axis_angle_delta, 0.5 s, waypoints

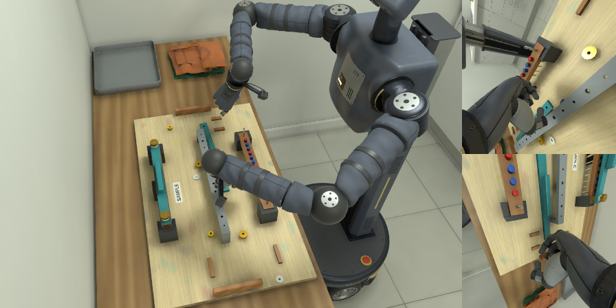R 436 -200 132, -30 -64 -71, 72 33 -61, 8, tips 18 30 106, 18 64 107, 6 44 74, -10 40 66, -22 39 60. L 531 128 89, 24 -42 -87, 96 -1 27, 9, tips 17 -30 107, 18 -64 108, 6 -43 74, -10 -40 66, -21 -40 59. Base. Camera 721 911 1143, -16 -65 -75, -97 23 1

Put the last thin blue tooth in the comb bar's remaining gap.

right position: 0.0 0.0 0.0; rotation: -0.13 -0.32 0.94 0.1; gripper: 0.9; thumb: 0.0 -0.1 0.0; index: 0.0 0.1 0.0; middle: 0.0 0.0 0.0; ring: 0.0 0.0 0.0; little: 0.0 0.0 0.0
left position: 0.2 0.3 -1.1; rotation: 0.47 -0.39 -0.79 32.9; gripper: 0.9; thumb: 0.0 0.0 0.0; index: 0.0 0.0 0.0; middle: 0.0 0.0 0.0; ring: 0.0 0.0 0.0; little: 0.0 0.0 0.0
base: 0.0 0.0 0.0
